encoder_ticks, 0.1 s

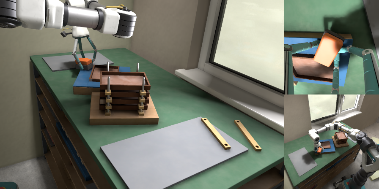R joints 70 70 -64 101 -104 106 -117, 456 -413 857, -13 -19 -97, 82 -58 1, 37, tips 0 -40 198, 9 16 195, 0 17 193. Torso joints 296. Base. Camera -738 -484 1290, 88 -17 -44, -15 -99 8
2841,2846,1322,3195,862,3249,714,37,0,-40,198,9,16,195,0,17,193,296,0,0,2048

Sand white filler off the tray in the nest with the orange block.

2852,2813,1323,3165,854,3264,713,22,0,-5,190,-7,-4,186,4,-4,187,296,0,0,2048
